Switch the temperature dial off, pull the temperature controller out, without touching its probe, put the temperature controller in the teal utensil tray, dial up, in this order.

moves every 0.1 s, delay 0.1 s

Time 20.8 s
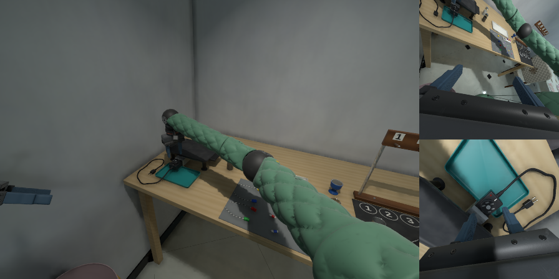C527 R452638471500600500416500446056e545594384 L400585341574552542566456439110e317612212

R503518499
R503512499
R501505498
hold
R501499499
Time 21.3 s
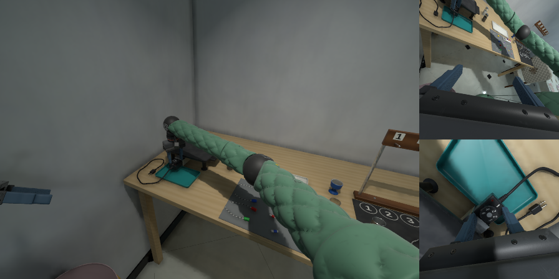C527 R453646471500600500416500446056e545597383 L400585340574552542566456439110e317611212

R501499500500500500495
hold
hold
R502498499500500501495
hold
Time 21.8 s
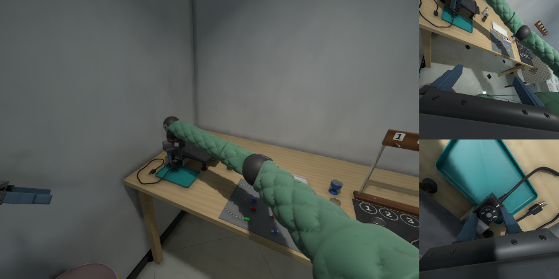C527 R453647471500600500416500446046e545597383 L400585341574552542566456439110e317611212

R501499499500500500495
hold
R501498499500500500495
hold
hold
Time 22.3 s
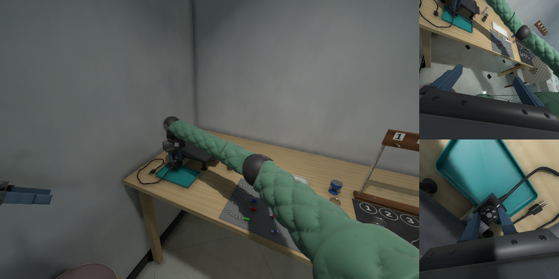C527 R453647471500600500416500446039e545597383 L400585341574552542566456439110e317612212

R501498499501497500500
R501498499500486500495
R501498499500473500500
R501498499500462500500
R501498499500455500500
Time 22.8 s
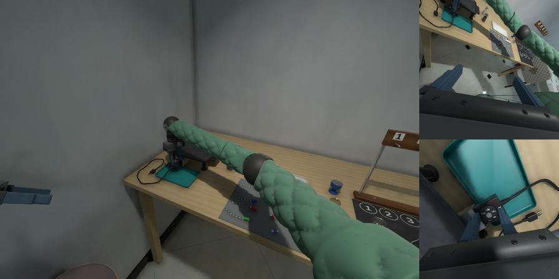C527 R453647471500600500433500426039e545597383 L400585340574552542566456439110e317611212

R501498499500451500500e490491502
R501498499500451500500
R501498499500450500500
R501498499500450500500
R501498498500451500500
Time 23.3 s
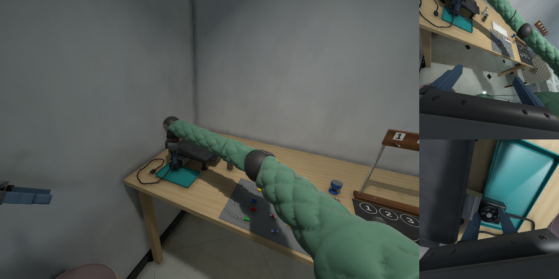C527 R453647471500600500515500401039e546593384 L400585340574552542566456439110e317611212

R501498498500452500500e491492501
R501498498500450500500
R501497498499454501500
R501497498499463501500
R501498498499475500500
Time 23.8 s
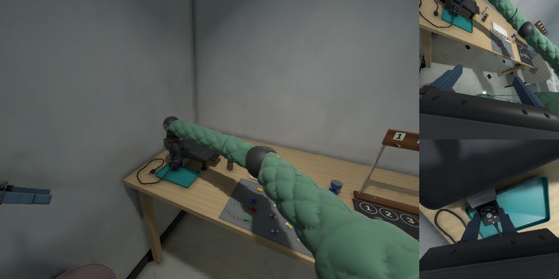C527 R453647471500600500584500446039e547590385 L400585340574552542566456439110e317611212

R501498498500487500500
hold
hold
R502498499500500500533
hold
hold
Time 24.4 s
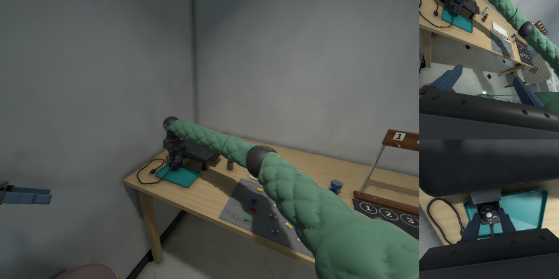C527 R453647471500600500592500461039e548590385 L400585340574552542566456439110e317611212

hold
hold
hold
hold
R501500500504501498500
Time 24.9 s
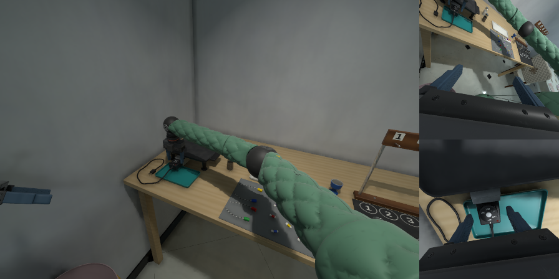C527 R453647471500600500592500461072e548590385 L400585341574552542566456439110e317611212

R501503500511502495500
R501506500516502493500
R501506500518502492500
R502506500518502492500
R502506500517502492500
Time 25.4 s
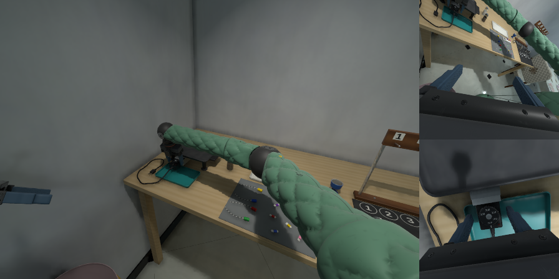C527 R453650471511597523591499458072e551590385 L400585341574552542566456439110e317611213

R502506500517502492500e491499500
R501505500518502492500
R501504500518501492500
R501505499517501492500
R501502499512501494500
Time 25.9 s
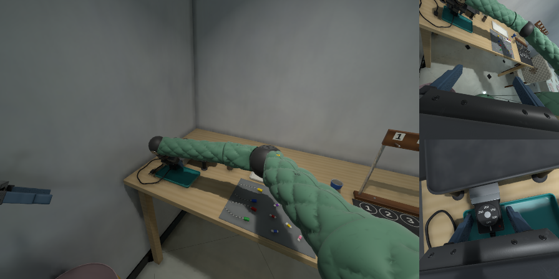C527 R453653472526582551589500455072e551590385 L400585341574552542566456439110e317612213

R501500499506501498500
hold
R502499499500500500500
R502499499500500500460
R501499499500500500460
R501499500500500500460
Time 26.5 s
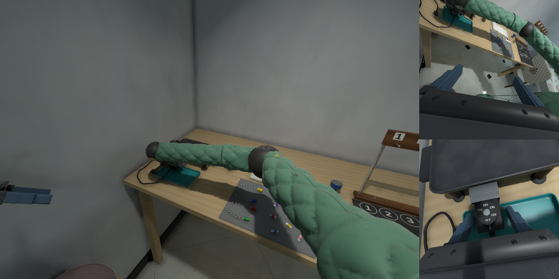C527 R453654472529577557589500454072e550590385 L400585341574552542566456439110e317611213

R501498500500500500460
R502498500500500500460
R502498500500500500490
R502498500500500500490
R500498497500500500490
R499498494
R496498487
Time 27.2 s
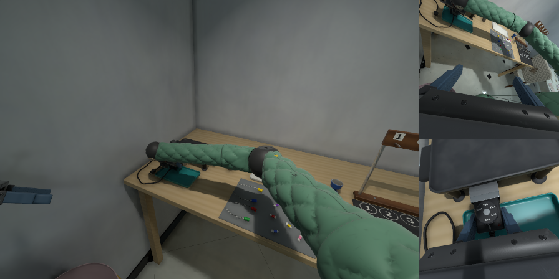C527 R453654472529577557589500454050e550590385 L400585341574552542566456439110e317612213

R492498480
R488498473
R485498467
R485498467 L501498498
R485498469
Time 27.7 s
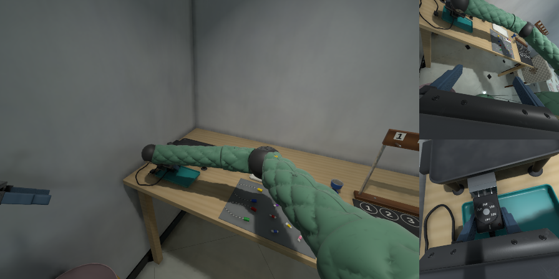C527 R450654464530576558589500454050e550591384 L400585340574552542566456439110e317611211

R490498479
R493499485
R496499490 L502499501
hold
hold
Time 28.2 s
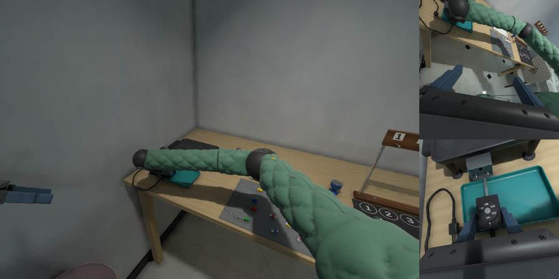C527 R444654454530577557589500454051e548592385 L401585341574552542565456439110e317612213

R501498499500500500460
R501498499500500500490 L501498499
R501498499500500500490
R501498500500500500490
hold
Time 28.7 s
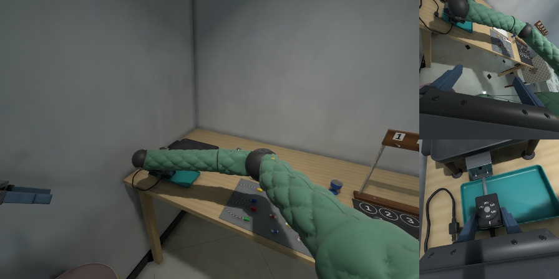C527 R444654454530577557589499454050e548592385 L400585341574552542566456439110e317612213

hold
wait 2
R502491499
R501484498
R500482495500503501500
R499486491500506500500
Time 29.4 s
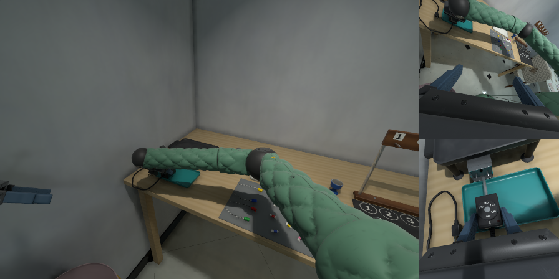C527 R444651454530577557589499454050e548591385 L400585341574552542566456439110e317611213

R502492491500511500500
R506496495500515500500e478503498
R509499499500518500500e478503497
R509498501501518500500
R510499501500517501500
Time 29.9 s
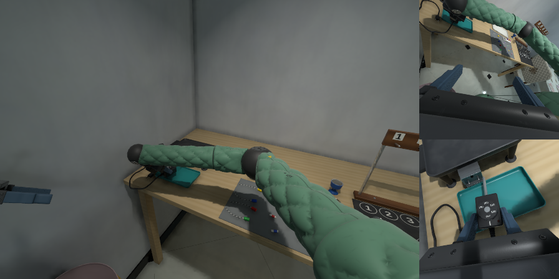C527 R445648451541577549577500436050e543591385 L400585341574552542566456439110e317612213

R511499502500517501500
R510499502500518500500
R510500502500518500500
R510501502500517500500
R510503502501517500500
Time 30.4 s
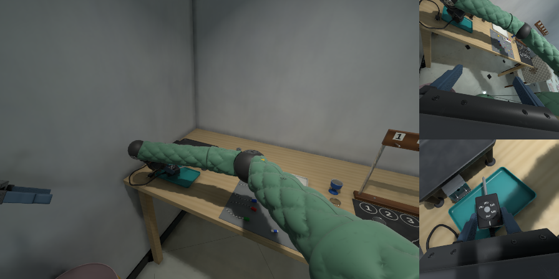C527 R450648453554577533553500415050e537593383 L400585341574552542566456439110e317611213

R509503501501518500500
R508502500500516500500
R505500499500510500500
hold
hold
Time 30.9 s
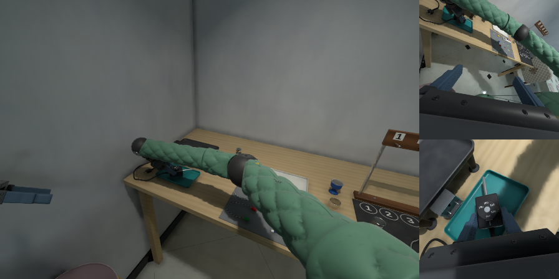C527 R454650453561577518528500404050e532596381 L401585341574552542566456439110e318611213

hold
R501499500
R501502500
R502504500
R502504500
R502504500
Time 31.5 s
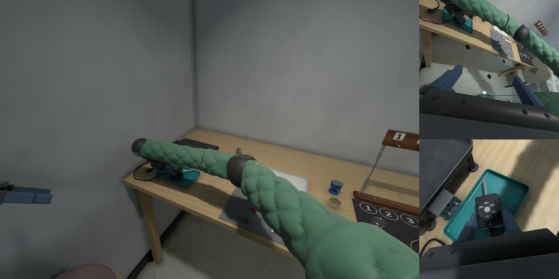C527 R454652454561577518528500404050e531597381 L401585341574552542566456439110e318611213

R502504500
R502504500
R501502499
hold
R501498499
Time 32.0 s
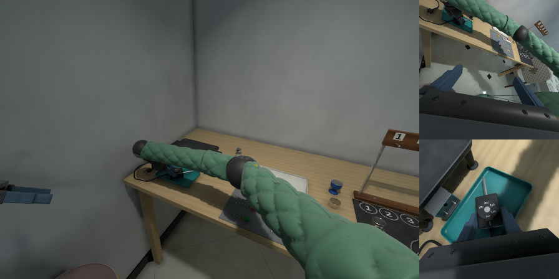C527 R454654454561577518528500404050e530598381 L401585341574552542566456439110e317611213

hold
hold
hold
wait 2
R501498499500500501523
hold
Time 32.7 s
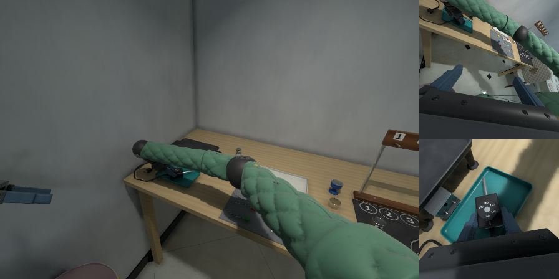C527 R454654454561577518528500404050e531598381 L401585341574552542566456439110e317611213

hold
hold
R501493499
R500482498
R500470497e493481504
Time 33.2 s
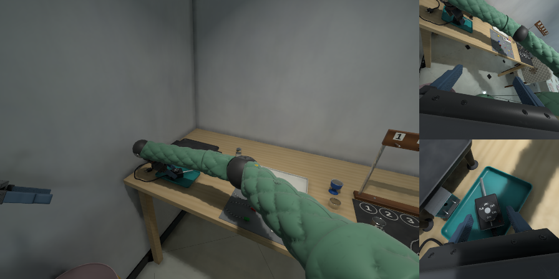C527 R454653454561578518528500404073e531597381 L401585341574552542566456439110e317611213

R500462494500499500500e497467508
R501459490500495500500e505460510
R504465484500489500500e513459511
R507469481500485500500e520457510
R508470478499483501500e523456508
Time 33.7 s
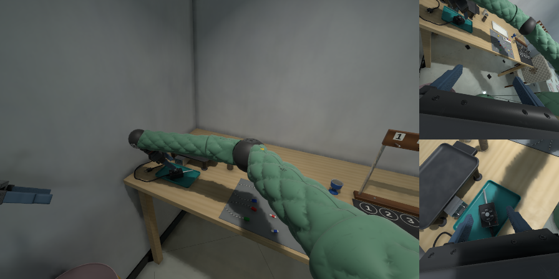C527 R454636450559577523535501406073e538581386 L401585341574552542565456439110e318611213

R507473478499484501500e517458506
R506477481499487500500e512463503
R505485486499491500500e505474502
R502491494e499488500
R502498498e494501499
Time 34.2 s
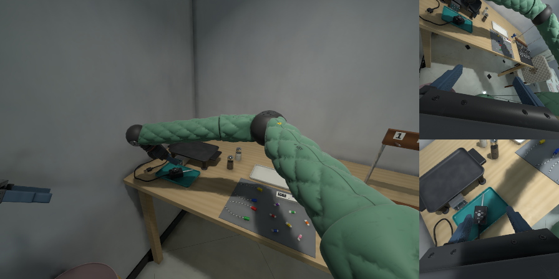C527 R457624440552577537558501418073e550558389 L400584341574552542566456439110e317611213

R501499499500500500500
hold
hold
hold
hold
R501498500
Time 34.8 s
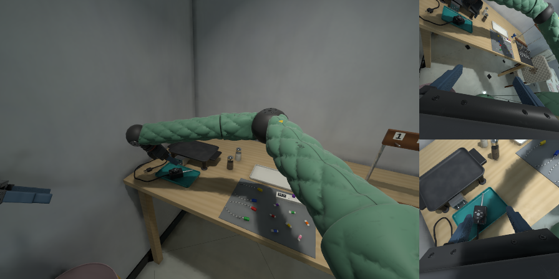C527 R457624440551577537558500419073e551558389 L400584341574552542566456439110e317611213

hold
hold
R502499499
hold
hold
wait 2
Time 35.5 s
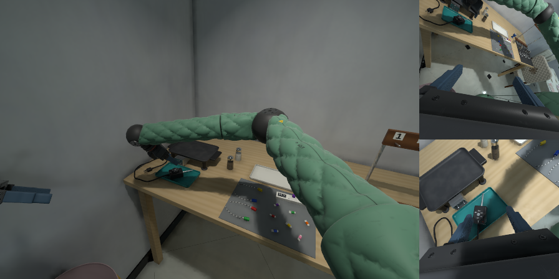C527 R457624440551577537559500419073e551558389 L400584341574552542566456439110e317611213

hold
hold
hold
hold
hold
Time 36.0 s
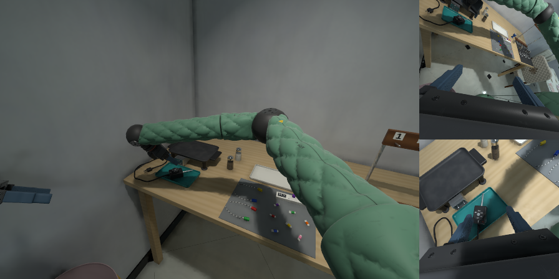C527 R457624440551577537559500419073e551558389 L400584341574552542566456439110e317611213

done
